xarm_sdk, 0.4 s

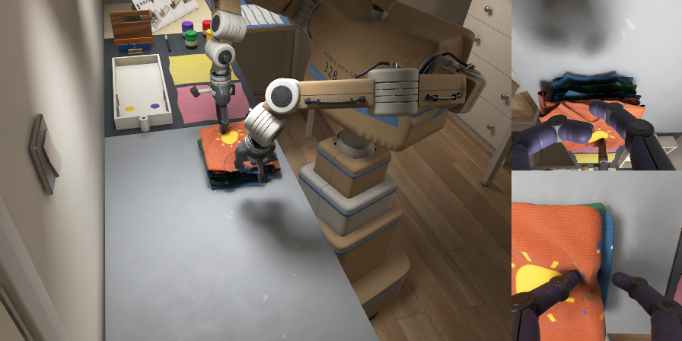R 392 -206 847, -1 0 -100, -35 -94 0, 32, tips 0 -25 146, 0 24 147. L 469 48 890, -15 -45 -88, 95 -31 0, 0, tips 0 0 146, 0 -11 108. Base. Camera 946 727 1584, -45 -61 -65, -82 57 4
right.set_servo_cartesian([392.4, -206.3, 846.6, 179.9, 0.4, -20.5])
right.set_gripper_position(217)
right.move_thumb(0.0, -24.9, 145.8)
right.move_index(0.0, 23.9, 146.6)
left.set_servo_cartesian([469.1, 48.0, 889.7, -179.8, 28.4, 72.3])
left.set_gripper_position(0)
left.move_thumb(0.0, 0.0, 146.2)
left.move_index(0.0, -11.3, 108.3)
base.move(0.0, 0.0, 0.0)

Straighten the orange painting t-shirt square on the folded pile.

right.set_servo_cartesian([390.1, -212.8, 849.9, 179.9, 0.4, -20.4])
right.set_gripper_position(286)
right.move_thumb(0.0, -29.6, 145.6)
right.move_index(0.0, 29.3, 146.3)
left.set_servo_cartesian([469.1, 48.2, 889.7, -179.8, 28.4, 72.3])
left.set_gripper_position(3)
left.move_thumb(0.0, 0.0, 146.5)
left.move_index(0.0, -11.2, 108.4)
